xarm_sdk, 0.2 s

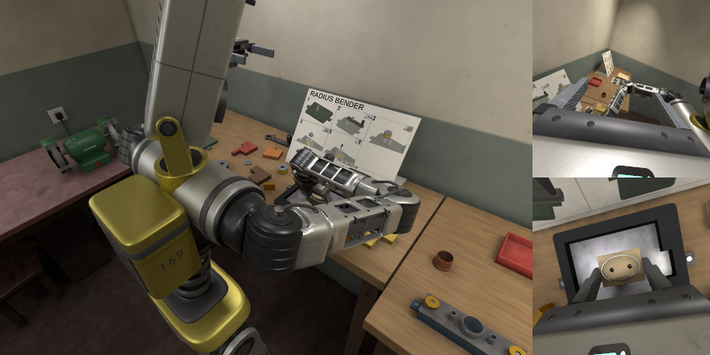R 464 -30 29, 42 0 -91, 1 -100 0, 70. L 389 141 477, 11 -99 -7, -98 -12 13, 110. Base. Camera -163 -442 702, 54 57 -62, 69 -72 -6
right.set_servo_cartesian([463.8, -30.0, 29.0, 179.8, -25.0, 0.4])
right.set_gripper_position(542)
left.set_servo_cartesian([389.4, 141.0, 477.0, 119.0, -81.7, -22.4])
left.set_gripper_position(850)
base.move(0.0, 0.0, 0.0)

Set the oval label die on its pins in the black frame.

right.set_servo_cartesian([464.2, -30.0, 26.9, 179.8, -25.1, 0.4])
right.set_gripper_position(440)
base.move(0.1, -0.1, 0.0)
